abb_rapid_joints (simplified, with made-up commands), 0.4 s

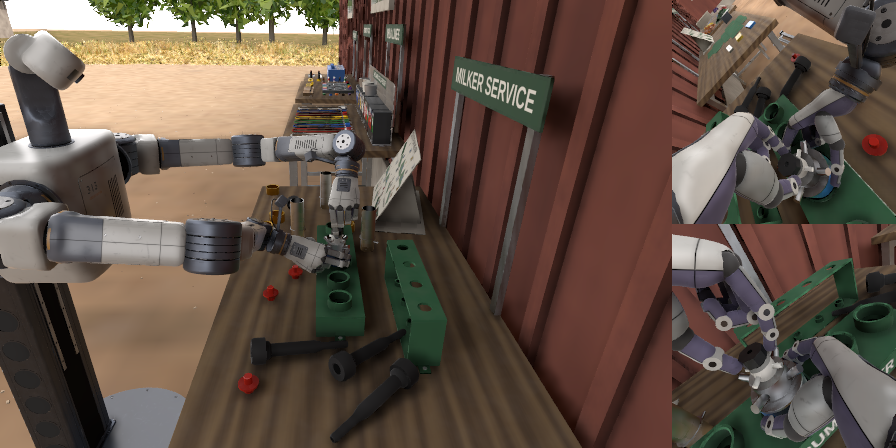R joints 85 -1 -113 87 -164 81 4, 636 127 84, 68 57 -46, 64 -76 0, 65, tips 16 7 124, 24 87 125, 8 88 125, -10 43 56, -22 42 51. L joints 85 26 -72 56 111 -87 -69, 640 128 156, 1 1 -100, 16 99 1, 16, tips 16 -25 124, 15 -69 126, 6 -45 63, -11 -43 56, -22 -42 51. Torso joints 585. Base. Camera 600 -856 641, 3 90 -43, 100 -3 1
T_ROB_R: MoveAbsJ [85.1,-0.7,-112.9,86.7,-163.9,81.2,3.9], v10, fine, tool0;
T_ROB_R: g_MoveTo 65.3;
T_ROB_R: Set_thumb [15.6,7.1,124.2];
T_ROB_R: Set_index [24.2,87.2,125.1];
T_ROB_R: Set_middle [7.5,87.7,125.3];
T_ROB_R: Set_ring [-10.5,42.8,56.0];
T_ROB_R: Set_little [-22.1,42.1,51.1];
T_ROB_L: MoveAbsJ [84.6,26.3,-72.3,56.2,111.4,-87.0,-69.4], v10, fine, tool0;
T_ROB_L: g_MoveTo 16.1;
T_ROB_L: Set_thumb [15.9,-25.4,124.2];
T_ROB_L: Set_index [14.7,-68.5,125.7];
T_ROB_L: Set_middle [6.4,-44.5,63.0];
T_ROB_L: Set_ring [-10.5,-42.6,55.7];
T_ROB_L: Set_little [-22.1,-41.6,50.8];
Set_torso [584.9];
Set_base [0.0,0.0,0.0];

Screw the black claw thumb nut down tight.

T_ROB_R: MoveAbsJ [85.0,-0.7,-113.1,86.7,-163.9,81.1,3.9], v10, fine, tool0;
T_ROB_R: g_MoveTo 50.4;
T_ROB_R: Set_thumb [15.7,38.1,120.2];
T_ROB_R: Set_index [23.1,72.9,124.4];
T_ROB_R: Set_middle [5.5,71.6,123.3];
T_ROB_R: Set_ring [-10.6,43.0,55.6];
T_ROB_R: Set_little [-21.7,42.1,51.3];
T_ROB_L: MoveAbsJ [86.5,39.2,-80.1,83.8,91.4,-61.4,-8.8], v300, fine, tool0;
T_ROB_L: g_MoveTo 23.2;
T_ROB_L: Set_thumb [15.0,-20.7,124.2];
T_ROB_L: Set_index [14.6,-74.2,125.5];
T_ROB_L: Set_middle [6.4,-44.2,70.5];
T_ROB_L: Set_ring [-10.2,-40.7,63.1];
T_ROB_L: Set_little [-21.1,-39.3,57.1];
